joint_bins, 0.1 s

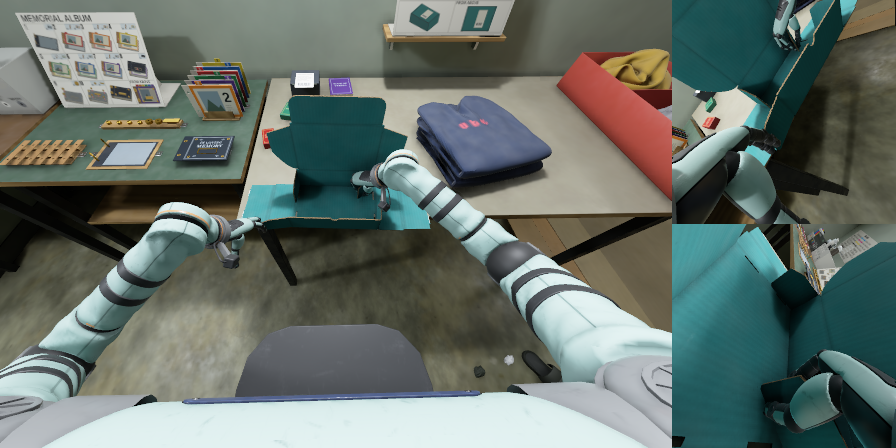R joints 45 29 -37 85 61 -68 -1, 571 -94 816, 23 -13 -96, 53 84 1, 0, tips 16 30 104, 17 41 105, 3 42 103. L joints 15 44 -20 133 70 -107 59, 370 204 855, -13 5 -99, -91 38 14, 81, tips 13 17 99, 18 -96 100, 4 -96 101. Torso joints 249. Base. Head -1 52. Camera 124 -1 1360, 52 -1 -85, -2 -100 0

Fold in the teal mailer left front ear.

128 128 128 128 128 128 128 0 128 128 128 128 128 128 128 128 128 132 122 121 127 123 117 144 255 128 128 128 128 126 127 128 128 128 128 128 128 128 128 128
